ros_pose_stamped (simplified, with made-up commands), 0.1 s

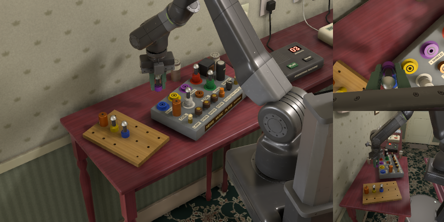R 535 232 894, 1 1 -100, -11 -99 -1, 26. Camera -954 607 2025, 75 -20 -63, -28 -96 -3
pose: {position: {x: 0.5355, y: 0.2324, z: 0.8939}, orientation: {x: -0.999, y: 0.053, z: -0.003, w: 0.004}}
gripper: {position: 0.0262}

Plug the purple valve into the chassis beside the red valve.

pose: {position: {x: 0.5411, y: 0.1805, z: 0.8989}, orientation: {x: -0.999, y: 0.052, z: -0.003, w: 0.002}}
gripper: {position: 0.0182}
